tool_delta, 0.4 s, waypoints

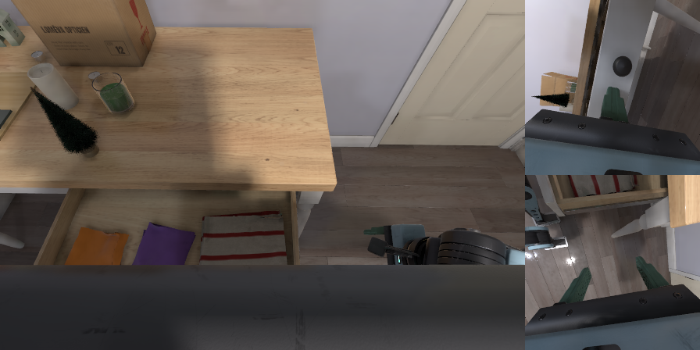R 232 547 141, -21 93 29, 0 -30 95, 80. L -280 649 28, 25 19 95, 1 98 -20, 0. Base. Head 0 58. Camera 1335, 0 85 53, 100 0 0

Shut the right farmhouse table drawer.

R500500500 L499499506500500500500
